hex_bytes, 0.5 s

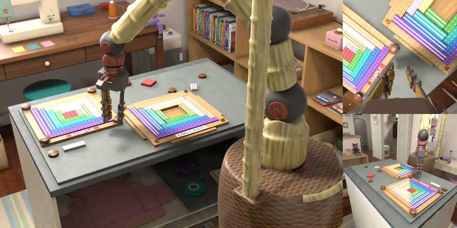R -226 837 1447, -8 100 4, 93 9 -37, 35. Base. Camera 920, -2 50 87, 100 3 0

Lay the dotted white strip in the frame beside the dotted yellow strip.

4AB5B9836762854C63BC8800800800
